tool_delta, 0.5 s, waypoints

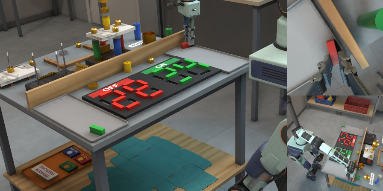R 145 712 2018, -2 100 5, -42 -5 91, 15. Base. Camera 750, -4 43 90, 100 8 0

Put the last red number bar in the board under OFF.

R532467452501499516493 B500500500
